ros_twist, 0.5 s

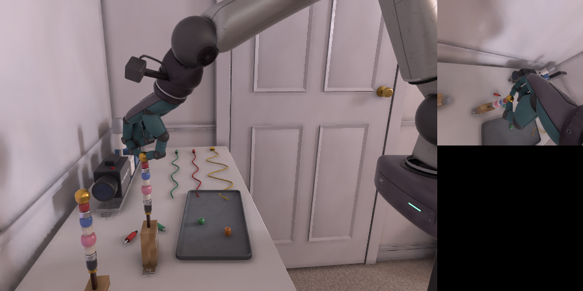R 647 43 216, -1 1 -100, 84 -54 -1, 5, tips 17 32 106, 18 61 108, 6 44 63, -10 42 56, -22 41 51. Base. Camera 506 572 401, 1 -96 -28, -100 -1 0

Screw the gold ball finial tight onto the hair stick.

twist: {linear: {x: -0.003, y: 0.004, z: 0.000}, angular: {x: 0.00, y: -0.01, z: -2.01}}
gripper: {position: 0.000}
thumb: {thumb_x: 0.000, thumb_y: 0.000, thumb_z: 0.000}
index: {index_x: 0.000, index_y: 0.000, index_z: 0.000}
middle: {middle_x: 0.000, middle_y: 0.000, middle_z: 0.000}
ring: {ring_x: 0.000, ring_y: 0.000, ring_z: 0.000}
little: {little_x: 0.000, little_y: 0.000, little_z: 0.000}
cmd_vel: {linear: {x: 0.000, y: 0.000}, angular: {z: 0.000}}
